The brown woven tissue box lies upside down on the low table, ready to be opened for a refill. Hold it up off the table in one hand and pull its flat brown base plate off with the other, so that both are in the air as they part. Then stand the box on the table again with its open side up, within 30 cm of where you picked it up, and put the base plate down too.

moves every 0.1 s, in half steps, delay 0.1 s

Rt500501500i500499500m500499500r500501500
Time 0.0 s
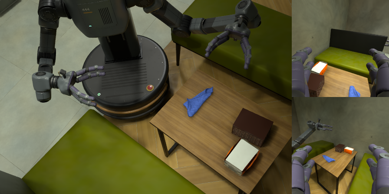C559 R398816454599507485486491401151t522413676i522587676m478587676r478413676e302870547 L544808471458510410409491541151t522588676i522412676m478412676r478588676e499866574

R504500498503502502500t500509500i500491500m500491500r500509500 L499502497504496500500
R513502494510504503500t500512500i500488500m500488500r500512500 L502504492508492502500
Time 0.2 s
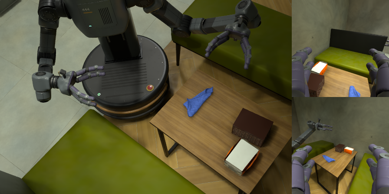C559 R398816454599507485485491401151t522413676i522586676m478586676r478414676e302870547 L544808471458510410409491541151t522588676i522412676m478412676r478588676e499866574

R523504488518504506500t500511500i500489500m500489500r500511500 L504508486512486503500
R529506482524506507500t500508499i500490499m500490499r500510499 L505512480519482504500
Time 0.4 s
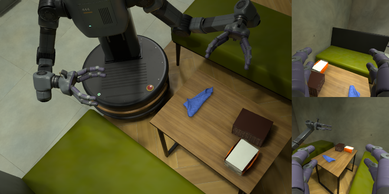C559 R400817453598510484484496401135t522423676i522577676m478577676r478423676e301869546 L544809470462513409408489537151t522588676i522412676m478412676r478588676e499865574

R533508479529508510500t500505500i500496500m500496500r500504500 L504512477523478504500
R537508480531508511500t500504500i500496500m500496500r500504500 L505514475526476503500
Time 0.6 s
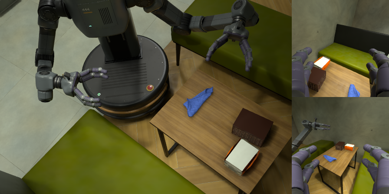C559 R404818450597514483482505402124t522428676i522571676m478571676r478429676e300868542 L545811467468520407406485529151t522588676i522412676m478412676r478588676e499865576

R540508479532508512500t500501501i500491501m500491501r500509501 L504516472526474503500
R539508476532510512500t500516502i500467500m500467500r500533500 L505516471524474502500
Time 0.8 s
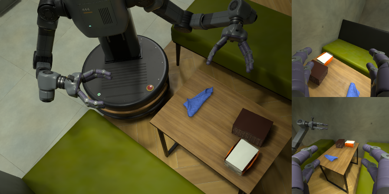C559 R408819448596520482479516404121t522430676i522570676m478570676r478430676e299866536 L546813464477529407403481518151t522588676i522412676m478412676r478588676e501863579

R539508476532510512500t500501500i500496500m500496500r500504500 L503516471524472502500
R541508477532510512500t500498499i500509499m500509499r500491499e518484441 L501518470524472502500
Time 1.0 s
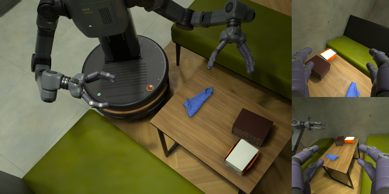C559 R412820445594527481474527407096t522437678i522552677m478552677r478448677e299864530 L547815461486538408402479506151t522588676i522412676m478412676r478588676e504861581

R540508475531510511500 L501520470524472502500
R539506476531508511500i500510499m500510499r500490499 L502522469524472502500
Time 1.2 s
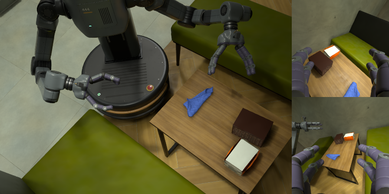C559 R417821443593533482470537412112t522432677i522563677m478563677r478437677e301862523 L547817458495546411403478494151t522588676i522412676m478412676r478588676e507859583

R539506476532508512500 L499524469522472501500e532474493
R541508477532510512500 L497526468521470500500
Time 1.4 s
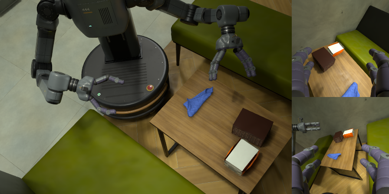C559 R421822440591539484465546418118t522431676i522568676m478568676r478432676e303860516 L548820454504554416404478481151t522588676i522412676m478412676r478588676e511855583

R541510477532510512500 L499530469521470500500
R541508477532508512500 L498532471519470499500
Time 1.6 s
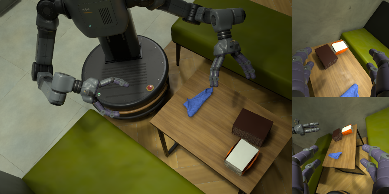C559 R426824438588545486460555426119t522431676i522569676m478569676r478431676e307857510 L548824451514560421407480469151t522588676i522412676m478412676r478588676e514853582

R540508475532510512500 L498538471517468498500
R540508475531510511500 L497544473517468498500
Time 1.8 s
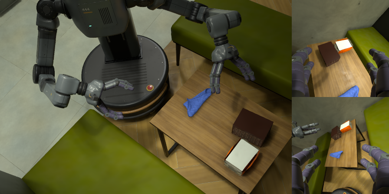C559 R430825435586550489456562435119t522431676i522569676m478569676r478431676e311854504 L548828448523565428411483457151t522588676i522412676m478412676r478588676e518849580

R540508475531508511500 L498548476516468496500
R540508475533508510500e552476458 L499554478515466495500
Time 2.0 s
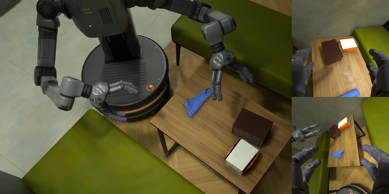C559 R434826432583555492451567445119t522431676i522569676m478569676r478431676e315851499 L548833445532570436417487445151t522588676i522412676m478412676r478588676e522846578

R539508476531510511500e550476464 L498556480510468494500
R537508480527508509500 L499556486508470493500e513486473
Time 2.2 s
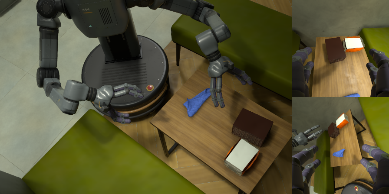C559 R439827430581559498447572455119t522431676i522569676m478569676r478431676e321848494 L548840443542572444425492434151t522588676i522412676m478412676r478588676e525842575

R531506483523508508500 L499552490506472494500e516480477
R526506483521506507500 L499548490505476496500e525466484
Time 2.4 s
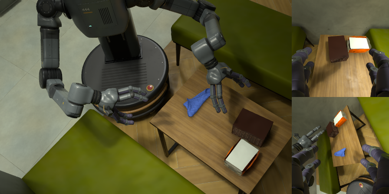C559 R443828428579561501443574464119t522431676i522569676m478569676r478431676e326845490 L549846442549572451433496426151t522588676i522412676m478412676r478588676e526840572

R522502485518506506500 L498542492505482496500e527460485
R518504489513504505500 L499532495502486497500e521466487
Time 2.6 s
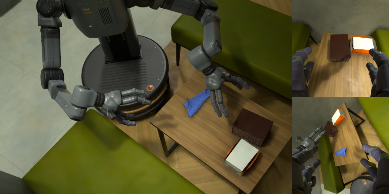C559 R445829426577563505440575471119t522431676i522569676m478569676r478431676e330843488 L549851441555572457440498420151t522588676i522412676m478412676r478588676e529837570

R510502494507502504500 L501520498501490498500e511480493
R504500498503502502500
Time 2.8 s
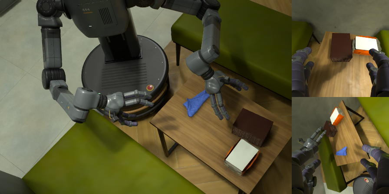C559 R447829425576565507438575476119t522431676i522569676m478569676r478431676e333841486 L549854441558571460444500417151t522588676i522412676m478412676r478588676e532833569

hold
hold
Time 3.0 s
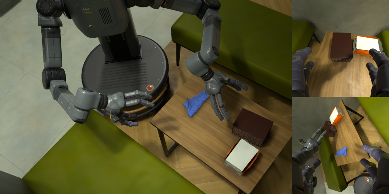C559 R447829425576565507438575477119t522431676i522569676m478569676r478431676e333840485 L549855441558571461445500417151t522588676i522412676m478412676r478588676e532832568

hold
R500504500e499508502 L500506500e502506501
R499518502e500522500 L500518500e502518501
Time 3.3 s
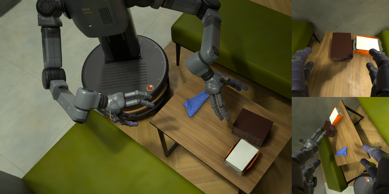C559 R447829425576565507438575477119t522431676i522569676m478569676r478431676e333840486 L549855441558572461445500417151t522588676i522412676m478412676r478588676e532832568

R500536500e499538502 L500536500e500534500
R500548500e499544502 L500548500e499544502
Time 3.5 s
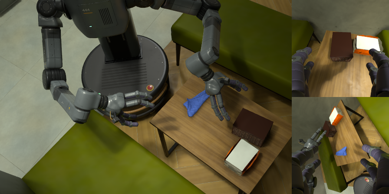C559 R447831425576565506438575477119t522431676i522569676m478569676r478431676e333842486 L549856441558572461444500417151t522588676i522412676m478412676r478588676e532834568

R500550500e498546503 L498552499e499544502
R500546500e499544502 L499546502e499542502
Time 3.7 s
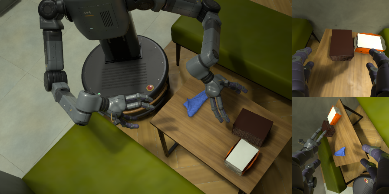C559 R447837425576565507438575477119t522431676i522569676m478569676r478431676e333847486 L549862441558572461444500417151t522588676i522412676m478412676r478588676e532839569

R500538500e500540500 L499536502e500540500
R500524500e502532497 L500524500e502536497
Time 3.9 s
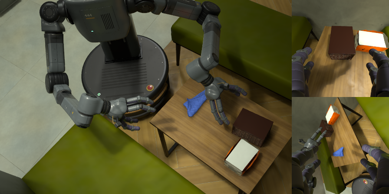C559 R447842425576565507438575477119t522431676i522569676m478569676r478431676e333852486 L549867441558572461444500417151t522588676i522412676m478412676r478588676e532843569

hold
hold
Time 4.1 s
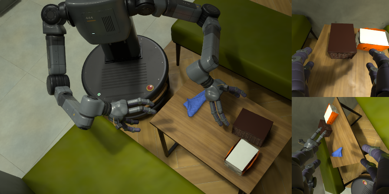C559 R447845425576565507438575477119t522431676i522569676m478569676r478431676e333856486 L549870441558572461444500417151t522588676i522412676m478412676r478588676e532847569

hold
hold
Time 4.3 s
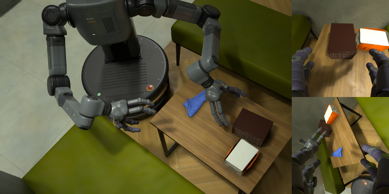C559 R448845425576565507438575477119t522431676i522569676m478569676r478431676e333856485 L549870441558572461444500417151t522588676i522412676m478412676r478588676e532848568

hold
L504518493t500493500i500507500m500507500r500493500e509484501
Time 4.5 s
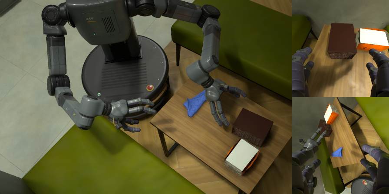C559 R447845425576565507438575477119t522431676i522569676m478569676r478431676e333856486 L549870441558572461444500417151t522588676i522412676m478412676r478588676e532848568

L508536486t500488500i500512500m500512500r500488500e517466498
L515550481501500498500t500489500i500512500m500512500r500488500e523454492
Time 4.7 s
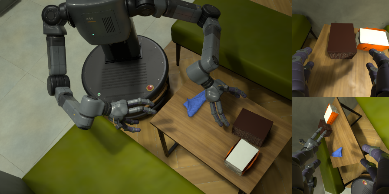C559 R447845425576565507438575477119t522431676i522569676m478569676r478431676e333856486 L549872440558572461444500417151t522586676i522414676m478414676r478586676e533846568

L522554478t500492500i500509500m500509500r500491500e516466488
L527552477t500495500i500504500m500504500r500496500
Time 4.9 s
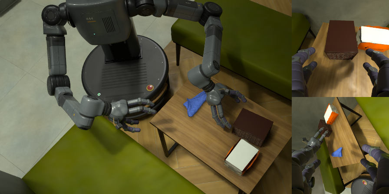C559 R447845425576565507438575477119t522431676i522569676m478569676r478431676e333856486 L551877438558571461445500417134t522577676i522424676m478424676r478576676e535841567

L530546476t500502501i500507501m500507501r500493501
L527540481t500486502i500529501m500529501r500471501
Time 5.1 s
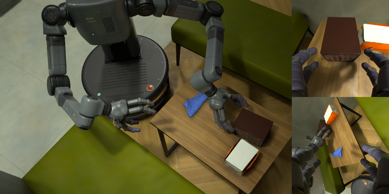C559 R447845425576565506438575477119t522431676i522569676m478569676r478431676e333856486 L554883436559571462445501417126t522573676i522427676m478427676r478573676e536840566

L523530483t500499500i500500499m500500499r500500499
L519522488t500484500i500518500m500518500r500482500
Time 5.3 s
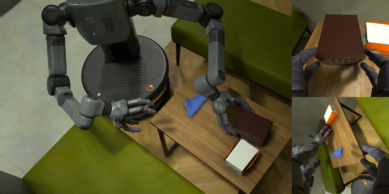C559 R448845425576565507438575477119t522431676i522569676m478569676r478431676e333856486 L557887434559571462445501417124t522574677i522430677m478430677r478570677e535841564

L514522492t500506498i500487498m500487498r500510498
L507510495i500489499m500489499r500510499
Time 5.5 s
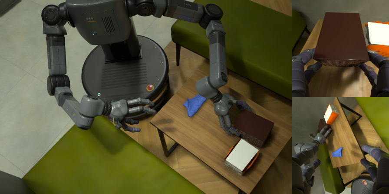C559 R447845425576565506438575477119t522431676i522569676m478569676r478431676e333856486 L559890432558571462445501417109t522566677i522438677m478438677r478563677e535842563

Lt500509499i500486499m500487499r500512499
Lt500503499i500495499m500495499r500505499
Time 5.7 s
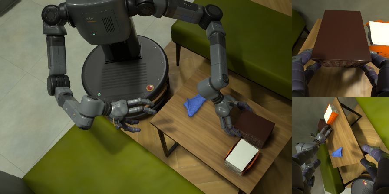C559 R447845425576565507438575477119t522431676i522569676m478569676r478431676e333856486 L560891431558571461444500417117t522569676i522432676m478432676r478568676e534843563

L500498500i500500499m500500499r500499500
Li500502500m500501500r500498500
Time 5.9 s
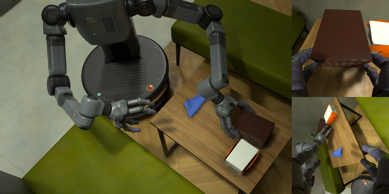C559 R447845425576565507438575477119t522431676i522569676m478569676r478431676e333856486 L560892431558571461444500417126t522572676i522427676m478427676r478574676e534843563

Lm500501500
L504500498500502500500
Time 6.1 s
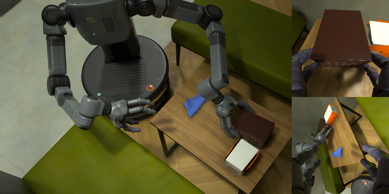C559 R447845425576565507438575477119t522431676i522569676m478569676r478431676e333856486 L560891431558571461444500417124t522572676i522428675m478428675r478572676e534843563

L509498492500504500500
L510498490
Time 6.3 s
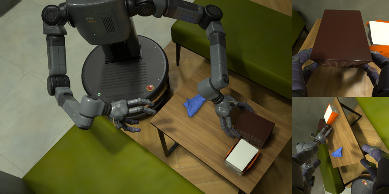C559 R447845425576565507438575477119t522431676i522569676m478569676r478431676e333856486 L561891431558571461444500417124t522572675i522428676m478428676r478572676e534843563

hold
hold
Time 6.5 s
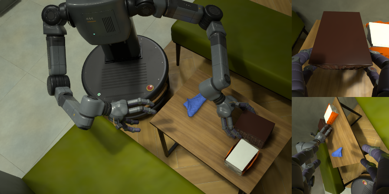C559 R447845425576565507438575477119t522431676i522569676m478569676r478431676e333856486 L562891430558571460443500418124t522572675i522429676m478428676r478572676e534843562

L500498500
hold
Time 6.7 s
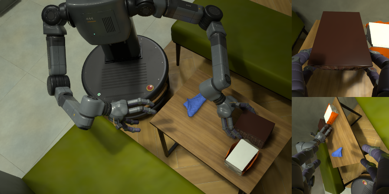C559 R447845425576565507438575477119t522431676i522569676m478569676r478431676e333856486 L562891430558571460443500418124t522572675i522429676m478428676r478572676e534843562

hold
R501498498500502500500 Lt500496500i500504500m500505500r500495500
R504496498501504503500 Lt500488500i500512500m500513500r500487500
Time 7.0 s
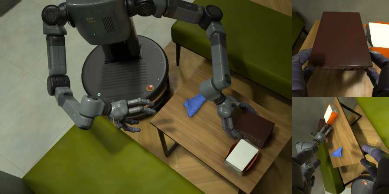C559 R447845425576565507438575477119t522431676i522569676m478569676r478431676e333856486 L562891430558571460443500418124t522572675i522429676m478428676r478572676e534843562

R505494496501504503500 Li500512500m500513500r500487500
R505494496501506503500 Lt500492500i500512500m500513500r500487500
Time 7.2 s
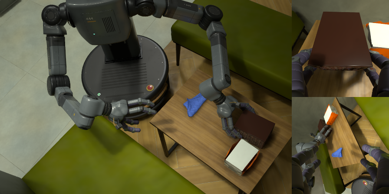C559 R448845424576565506437575477119t522431676i522569676m478569676r478431676e334856485 L562891430558571460443500418119t522569675i522431676m478431676r478569676e534843562

R505496496501508505500 Lt500506500i500501500m500502500r500498500
R507494495500508507500 Lt500490501i500525499m500526499r500475499
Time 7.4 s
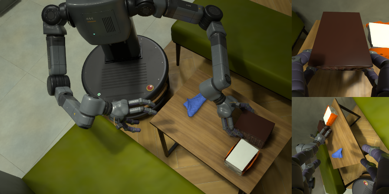C559 R448844424575566504436574479119t522431676i522569676m478569676r478431676e334855485 L562891430558571460443500418105t522562675i522438676m478438675r478562675e534843562

R510492494500508507500 Lt500470499i500549493m500549493r500451493
R508492493501510505500 L500496500t500456494i500564482m500565482r500433482
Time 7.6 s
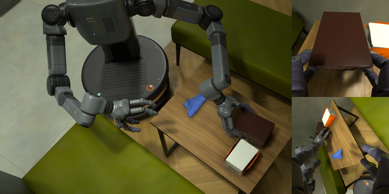C559 R449844423573568502433572482119t522431676i522569676m478569676r478431676e334853484 L562891430558571460443500418104t522564676i522440676m478440675r478562675e534843562

R509492492503512506500 L500482500i500563483r500432482
R512490491502512508500 L497462501i500562483
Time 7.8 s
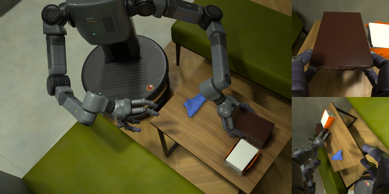C559 R450843422572570500431571485119t522431676i522569676m478569676r478431676e335852483 L562891430558571460443500418101t522562676i522442676m478442676r478562675e534843562

R512490491501512510500 L495440501502502497500r500433482e509482501
R511488493502512508500 L488426505504506493500e511476502
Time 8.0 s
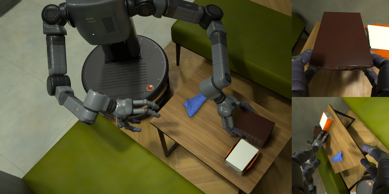C559 R451842421569572498428569489119t522431676i522569676m478569676r478431676e337850481 L562887430558571460443500418100t522562676i522442676m478442676r478561675e535841562

R511490493502512508500 L475418507506510485500
R512488491502512508500 L462420510510516478500
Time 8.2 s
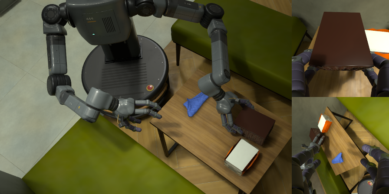C559 R453841420567575495425566493119t522431676i522569676m478569676r478431676e338847480 L561880430558571460441503419100t522561676i522442676m478442676r478561675e536839562

R512490491502512508500 L449432508511520476500
R511490493500512507500 L441450503510524478500
